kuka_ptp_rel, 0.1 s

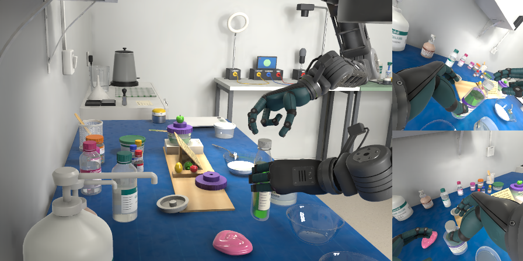R joints -33 14 -51 129 -56 -57 108, 279 20 207, 39 55 -73, 82 -58 0, 50, tips 15 14 125, 23 79 125, 7 79 125, -10 40 66. L joints -33 43 -19 111 126 -19 -38, 295 128 136, -2 -90 -44, -100 3 -1, 66, tips 15 -6 125, 21 -87 125, 4 -87 125, -12 -88 122. Torso joints 493. Base. Camera 584 889 433, -15 -96 -25, -99 14 3

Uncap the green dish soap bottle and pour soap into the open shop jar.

R: PTP_REL {A1 3.36, A2 -1.48, A3 -0.78, A4 0.44, A5 2.37, A6 -7.03, A7 -5.00}
R: GRIP(50.4)
L: PTP_REL {A1 0.32, A2 -0.31, A3 -0.52, A4 -0.21, A5 -0.23, A6 0.23, A7 -0.07}
L: GRIP(66.5)
